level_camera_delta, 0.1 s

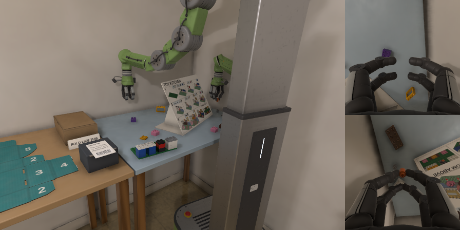R 316 357 1384, 0 100 1, -84 1 -55, 9, tips 18 -12 146, 18 13 146, -18 5 145, -18 -5 145. L -263 344 1225, 1 100 -1, -42 1 91, 23, tips 19 19 130, 18 -20 130, -18 -19 131, -18 19 131. Base. Camera 467, 1 34 94, 100 -3 0

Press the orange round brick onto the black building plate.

R500499445499500499491t500518490i500474487m500474484r500525484 L500500500500500500499t500500500i500500500m500500500r500500499
